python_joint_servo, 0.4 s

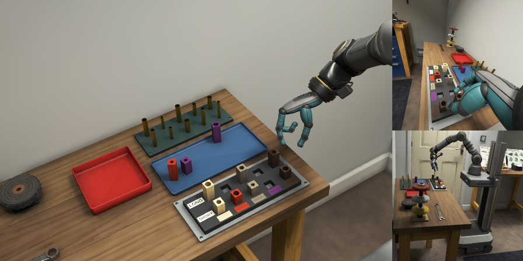R joints 18 35 -5 96 52 73 -84, 460 -5 929, -38 37 -85, 69 72 1, 14, tips 13 21 104, 13 58 105, 6 37 62. Torso joints 540. Base. Camera -137 513 1673, 67 -33 -67, -50 -86 -8
arm.servo_j([0.306, 0.606, -0.082, 1.670, 0.903, 1.275, -1.467])
arm.gripper.move(0.014)
arm.move_thumb(0.013, 0.021, 0.104)
arm.move_index(0.013, 0.058, 0.105)
arm.move_middle(0.006, 0.037, 0.062)
torso.move(0.540)
base.move(0.000, 0.000, 0.000)

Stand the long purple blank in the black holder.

arm.servo_j([0.237, 0.455, -0.040, 1.756, 0.777, 1.120, -1.780])
arm.move_thumb(0.013, 0.020, 0.104)
arm.move_middle(0.006, 0.037, 0.063)
